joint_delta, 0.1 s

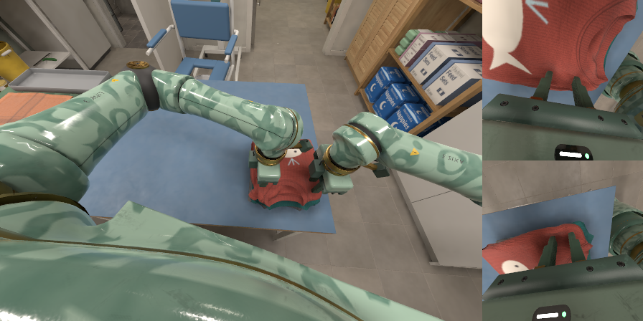R joints 80 37 -86 123 -144 113 121, 383 -124 866, 0 -1 -100, -96 -29 1, 24. L joints 85 19 -92 117 110 -110 61, 359 24 867, 0 0 -100, -96 -29 0, 39. Torso joints 281. Base. Camera 152 21 1299, 47 16 -87, 32 -95 0

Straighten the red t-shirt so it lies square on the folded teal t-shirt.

R499500499499499499500500 L498500499500497501500501 B500500500
